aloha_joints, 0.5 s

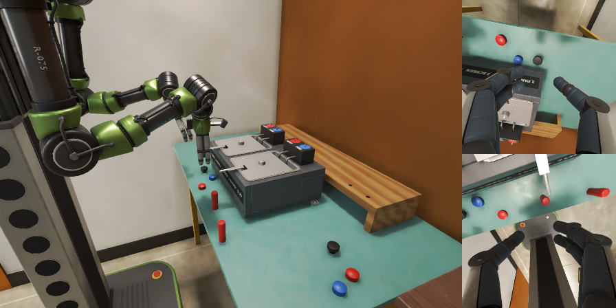R joints -18 -8 116 32 -89 124, 395 -66 959, -3 -6 -100, -19 -98 6, 43, tips 0 -31 146, 12 29 146, -12 30 147. L joints -18 -18 122 -38 -103 -73, 383 192 949, 24 -8 -97, -4 99 -9, 43, tips 0 31 146, 12 -29 147, -12 -29 147. Torso joints 751. Base. Camera 230 -802 1321, 30 85 -43, 94 -35 -3
[-0.317, -0.308, 2.128, -0.664, -1.801, -1.276, 0.34, 0.000, 0.031, 0.146, 0.012, -0.029, 0.147, -0.012, -0.029, 0.147, -0.314, -0.142, 2.031, 0.551, -1.559, 2.168, 0.34, 0.000, -0.031, 0.146, 0.012, 0.029, 0.146, -0.012, 0.030, 0.147, 0.751, 0.000, 0.000, 0.000]

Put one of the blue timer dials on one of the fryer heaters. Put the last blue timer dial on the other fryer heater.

[-0.314, -0.309, 2.115, -0.662, -1.789, -1.269, 0.34, 0.000, 0.030, 0.146, 0.012, -0.030, 0.147, -0.012, -0.029, 0.147, -0.316, -0.143, 2.018, 0.551, -1.546, 2.162, 0.34, 0.000, -0.030, 0.146, 0.012, 0.029, 0.146, -0.012, 0.030, 0.147, 0.699, 0.000, 0.000, 0.000]
